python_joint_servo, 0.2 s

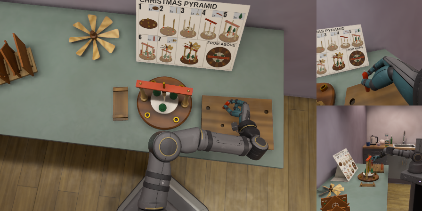R joints 51 79 -76 97 138 94 -45, 128 -521 114, 79 3 -62, 4 -100 0, 3, tips 13 28 104, 14 50 105, 6 38 53. Torso joints 593. Base. Camera 124 -118 1192, 18 -20 -96, -76 -65 -1
arm.servo_j([0.888, 1.378, -1.320, 1.689, 2.414, 1.635, -0.789])
arm.gripper.move(0.003)
arm.move_thumb(0.013, 0.028, 0.104)
arm.move_index(0.014, 0.050, 0.105)
arm.move_middle(0.006, 0.038, 0.053)
torso.move(0.593)
base.move(0.000, 0.000, 0.000)

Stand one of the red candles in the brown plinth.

arm.servo_j([0.887, 1.357, -1.288, 1.595, 2.352, 1.667, -0.824])
arm.gripper.move(0.000)
arm.move_thumb(0.015, 0.039, 0.100)
arm.move_index(0.015, 0.039, 0.102)
torso.move(0.594)
